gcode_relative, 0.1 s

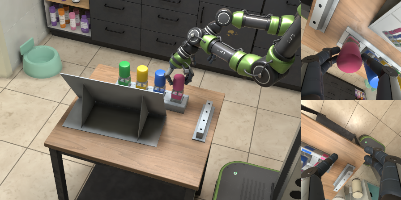R 439 -160 153, 0 0 -100, -82 -57 0, 61, tips 0 -39 145, 12 39 146, -12 39 146. L 509 13 147, -2 -4 -100, 87 49 -4, 48, tips 0 32 145, 12 -32 146, -12 -33 146. Base. Camera 271 1389 1299, 19 -71 -68, -96 -29 4

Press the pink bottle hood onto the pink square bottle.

T1 G91 G1 X0.0 Y0.0 Z0.0 A0.0 B0.0 C0.0 S61.3
T2 G91 G1 X-0.6 Y0.1 Z13.6 A0.0 B0.0 C0.0 S62.9
T2 M100 (thumb) 0.0 1.9 0.0
T2 M100 (index) 0.0 -1.6 0.5
T2 M100 (middle) 0.0 -1.6 0.5
